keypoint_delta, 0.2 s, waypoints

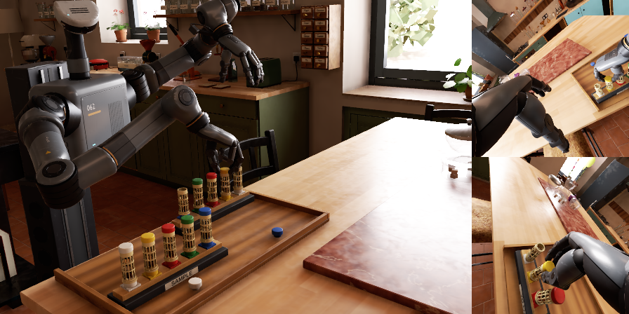R -50 421 1238, 0 100 0, 100 0 6, 20, tips 17 29 124, 25 66 124, 6 64 124, -14 43 56. L -4 215 1462, 0 100 0, -80 0 59, 96, tips 17 13 122, 29 -106 123, 6 -107 125, -18 -107 121. Camera 549, -1 30 95, 100 4 0

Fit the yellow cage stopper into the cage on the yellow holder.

R500502500496500499505500500t500499500i500501500m500501500r500500500 L501500500
